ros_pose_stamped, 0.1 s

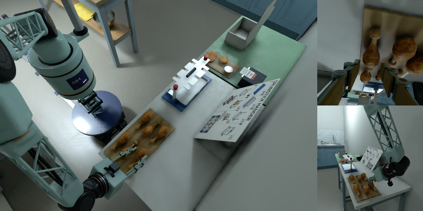R 776 -90 77, -3 74 -67, -100 -4 0, 53. Base. Camera 982 -157 956, -32 35 -88, 74 67 -1
pose: {position: {x: 0.7758, y: -0.0896, z: 0.0774}, orientation: {x: -0.658, y: 0.635, z: 0.292, w: 0.282}}
gripper: {position: 0.0530}
base: {forward: 0.0000, left: 0.0000, turn_left: 0.000}

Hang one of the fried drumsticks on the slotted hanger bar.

pose: {position: {x: 0.7758, y: -0.0884, z: 0.0745}, orientation: {x: -0.658, y: 0.636, z: 0.290, w: 0.281}}
base: {forward: 0.0001, left: 0.0000, turn_left: 0.000}
